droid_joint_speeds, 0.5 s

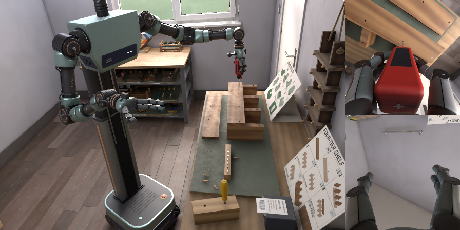R joints -5 14 128 0 -32 -82, 589 -266 1310, 100 2 1, -2 99 -11, 126, tips 0 -72 145, 12 71 147, -12 71 147. L joints 19 60 61 55 -91 -59, 439 675 1104, 4 1 -100, -83 56 -2, 35, tips 0 25 144, 12 -27 146, -12 -27 146. Torso joints 932. Base. Camera 1242 -810 1784, -60 62 -51, 75 65 -10

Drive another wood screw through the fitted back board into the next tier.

[0.00, 0.00, 0.00, 0.00, 0.00, 0.00, 0.00, 0.000, 0.000, 0.000, 0.000, 0.000, 0.000, 0.000, 0.000, 0.000, 0.01, -0.04, -0.05, -0.03, 0.04, -0.03, 0.84, 0.000, 0.000, 0.000, 0.000, 0.000, 0.000, 0.000, 0.000, 0.000, 0.000, 0.000, 0.000, 0.000]
